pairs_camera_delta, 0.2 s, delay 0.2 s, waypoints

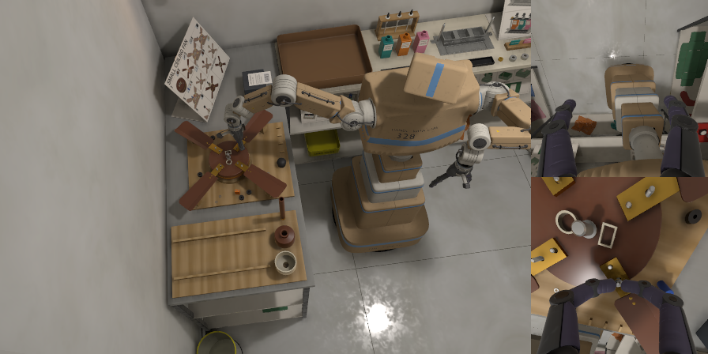R -119 -150 1959, 6 45 89, -37 -82 44, 5, tips 0 -13 130, 0 9 131. L 746 22 1736, 7 45 89, -99 13 1, 126, tips 0 75 146, 0 -74 147. Base. Camera 1754, -7 -45 -89

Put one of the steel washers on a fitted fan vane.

R: position x=+1 y=+2 z=+5 rotation rx=-0.4 ry=+0.2 rz=-0.1 grip=-5 thumb thumb_x=+0 thumb_y=+4 thumb_z=-2 index index_x=+0 index_y=-6 index_z=-3 | L: position x=+0 y=+0 z=-1 rotation rx=-0.1 ry=-0.1 rz=+0.0 | base forward=-1 left=+0 turn_left=+0.0
